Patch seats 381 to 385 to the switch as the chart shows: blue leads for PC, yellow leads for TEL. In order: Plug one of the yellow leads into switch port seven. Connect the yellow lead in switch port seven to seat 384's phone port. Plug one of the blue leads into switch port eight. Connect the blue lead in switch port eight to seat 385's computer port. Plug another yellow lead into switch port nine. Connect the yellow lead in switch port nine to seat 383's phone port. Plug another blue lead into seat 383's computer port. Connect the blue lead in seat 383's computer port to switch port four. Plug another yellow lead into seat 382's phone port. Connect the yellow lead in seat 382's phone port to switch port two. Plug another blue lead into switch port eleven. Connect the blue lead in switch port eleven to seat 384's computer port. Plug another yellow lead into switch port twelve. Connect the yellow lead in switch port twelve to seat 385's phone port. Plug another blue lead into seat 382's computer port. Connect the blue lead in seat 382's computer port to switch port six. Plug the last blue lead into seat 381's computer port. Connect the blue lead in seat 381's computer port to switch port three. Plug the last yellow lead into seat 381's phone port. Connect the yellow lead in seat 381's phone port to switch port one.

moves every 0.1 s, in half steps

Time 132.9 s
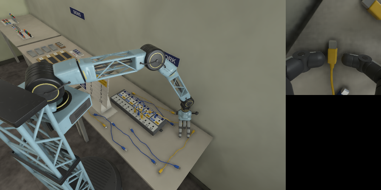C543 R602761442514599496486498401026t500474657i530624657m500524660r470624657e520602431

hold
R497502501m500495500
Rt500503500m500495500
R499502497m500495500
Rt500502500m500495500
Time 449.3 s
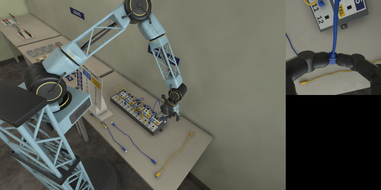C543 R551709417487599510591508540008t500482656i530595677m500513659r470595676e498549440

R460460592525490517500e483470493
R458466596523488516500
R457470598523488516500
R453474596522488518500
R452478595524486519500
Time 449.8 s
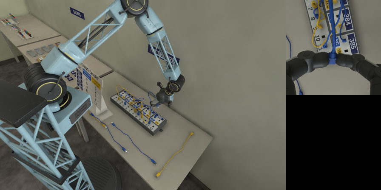C543 R540701442472592526585511551008t500482656i530595677m500513659r470595676e494542439

R449484595525484521500e506506501
R449500591530482524500e524528498
R450518586534480529500
R463544564536482530500
R477564540537486528500
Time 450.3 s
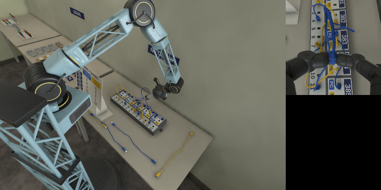C543 R528705463448574542573513568008t500482656i530595677m500513659r470595676e502552437

R485580521537492524500
R490588513535496520500e575628458
R492594507529498517500e563632463
R494602503519500511500e547622472
R497604501e532612484
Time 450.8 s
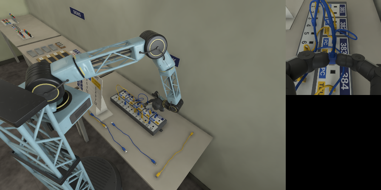C543 R525729466436554555568507573008t500482656i530595677m500513659r470595676e519584428

R498590499e517584494
R498568499501502498500t500515492m500476485r500500501e510564499
R500538500e505536499
hold
R500500500
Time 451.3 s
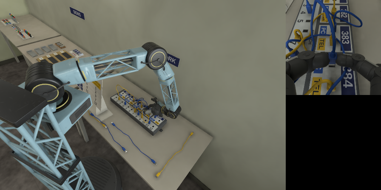C543 R525741466436553556569506572008t500482657i530595677m500513659r470595676e522598427

hold
R498500499500500500500
hold
R499506502501498498500
R499512502
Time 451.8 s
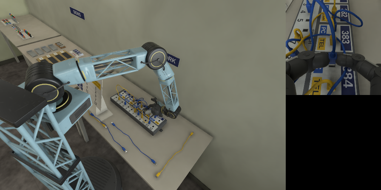C543 R525742466437554555568505573008t500482657i530595677m500513659r470595677e522598427

R499512502501498498500
R500508500
R499508502
R499510502
R499510502
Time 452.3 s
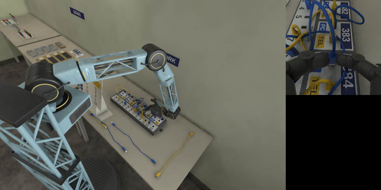C543 R525744467437554555568505573008t500482657i530595677m500513659r470595677e522600428

R497510501
hold
hold
hold
R497508501
R497510501
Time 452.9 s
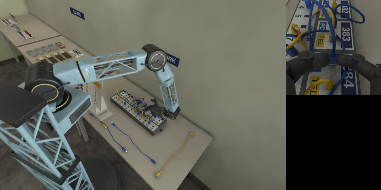C543 R525745467437555555568505573008t500482657i530595677m500513659r470595677e522601428

hold
hold
R499508502
hold
R497508501
R497512501
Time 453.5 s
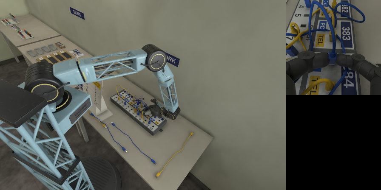C543 R525745467437555555568505573008t500482657i530595677m500513659r470595677e522601428

R497516501
R497518501
R496520502
R496518502
R495514504
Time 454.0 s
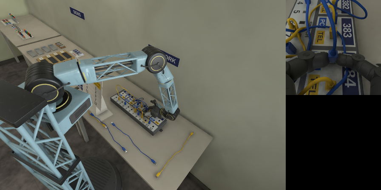C543 R525748466437555555568505573008t500482657i530595677m500513659r470595677e522604427

R497512505
hold
hold
hold
R499506502
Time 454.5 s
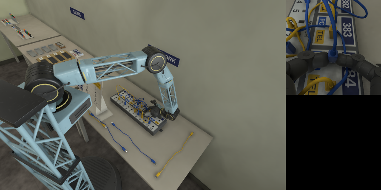C543 R525748467437555555568504573008t500482657i530595677m500513659r470595677e522604427

R499502502
R499498502
R499496502
R500496500
hold
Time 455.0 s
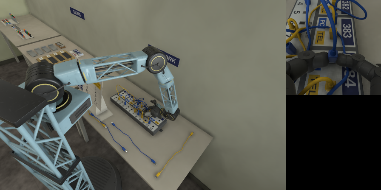C543 R525748467437554555568505573008t500482657i530595677m500513659r470595677e522604427

hold
hold
hold
R500504500t500515492i500502499m500477486r500502499
R500508500t500508496i500513493m500487493r500513493
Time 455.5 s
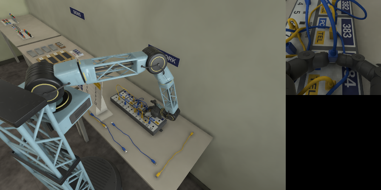C543 R525748466437554555568505573008t500482657i530595676m500513659r470596676e522604427

Rt500500499i500523486m500501499r500523486
R499502502t500497501i500519488m500506501r500519488
R497484501t500497501i500516489m500507501r500516489
R497466501t500497501i500512491m500507501r500511491e496472507
R498458499
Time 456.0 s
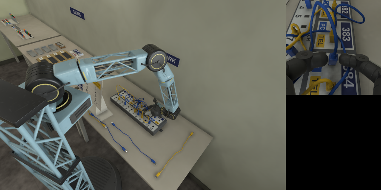C543 R525743467437554555568505573019t500478658i530623659m500520660r470622659e522601427

R497466498t500499500m500501500r500503497
R499480497m500499500r500505496
Rr500505496
hold
hold
Rt500503500m500497500
